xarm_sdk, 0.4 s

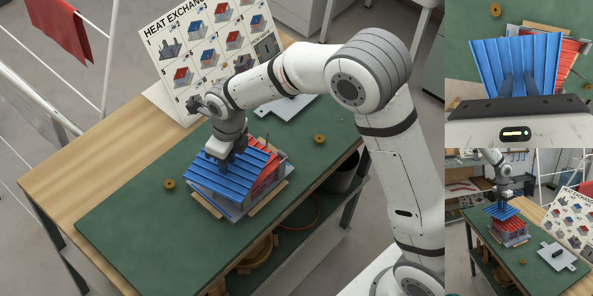R 545 60 1002, 0 0 -100, 34 -94 0, 23. Base. Camera -12 539 2047, 46 -38 -80, -65 -76 -1
arm.set_servo_cartesian([545.0, 59.6, 1001.5, -179.8, -0.2, 20.2])
arm.set_gripper_position(179)
base.move(0.0, 0.0, 0.0)

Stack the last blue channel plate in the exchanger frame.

arm.set_servo_cartesian([561.2, 4.5, 1000.9, -180.1, -0.3, 5.6])
arm.set_gripper_position(101)
base.move(0.2, 0.0, 0.0)
